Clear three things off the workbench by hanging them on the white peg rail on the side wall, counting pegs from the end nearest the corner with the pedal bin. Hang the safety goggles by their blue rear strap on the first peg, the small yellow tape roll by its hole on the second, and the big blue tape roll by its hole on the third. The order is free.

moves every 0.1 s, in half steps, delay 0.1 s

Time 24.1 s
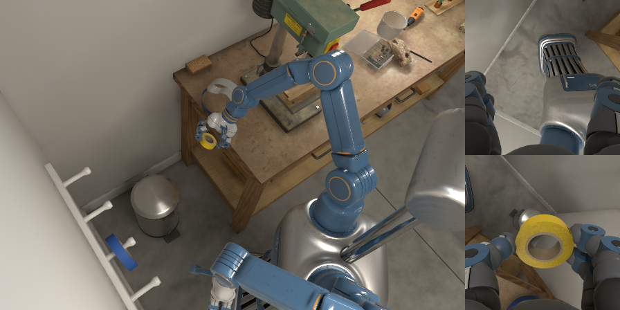C562 R510801424451582472414458527052t500463615i516536617m484538617e588700427 L521760295500600500515500599115t500572616i515429617m485429617e583675260

R435460429483494528500
R435462429486494528500
R435462429486494528500
R435462429484494529500
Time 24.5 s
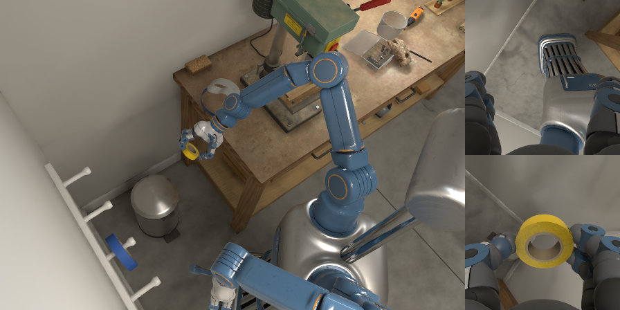C562 R494792406435565460424442529052t500463615i516536617m484538617e589708433 L521760295500600500515500599115t500572616i515429617m485429617e583675260

R435462429484494529500
R434462432486494528500
R434460432486496528500
R435462429486496528500
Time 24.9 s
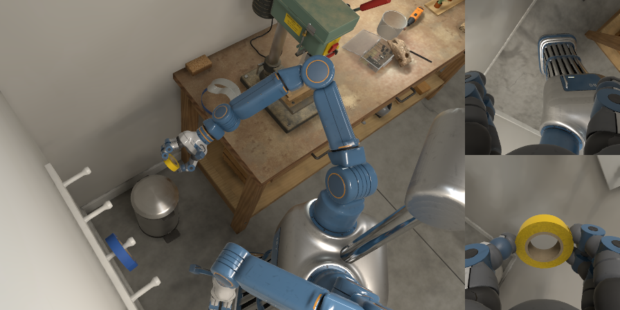C562 R481784393427547451435431532052t500463615i516536617m484538617e586719439 L521760295500600500515500599115t500572616i515429617m485429617e583675260

R435462429484494529500
R434462427484494529500
R432464428486494528500
R435464429486494528500
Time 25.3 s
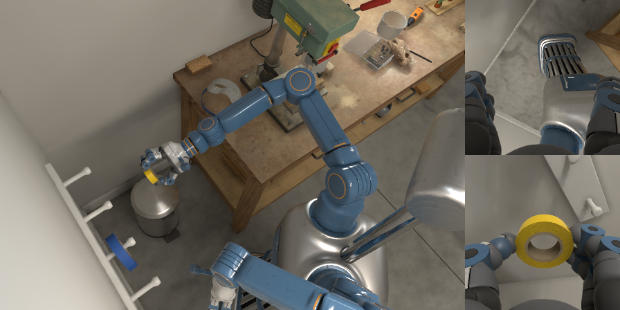C562 R466776377421525444449423538052t500463615i516536617m484538617e577740442 L521760295500600500515500599115t500572616i515429617m485429617e583675260

R440468435487496526500
R449474442489496522500
R460480454492496518500
R471484466493498513500
